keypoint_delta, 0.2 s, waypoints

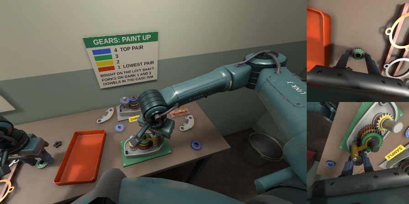R 20 427 270, 11 97 21, -89 0 46, 26. L -409 479 189, 0 100 0, -99 0 -11, 49. Base. Camera 498, 0 69 72, 100 0 0

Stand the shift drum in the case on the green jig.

R500502500477500512523500488 L500505500
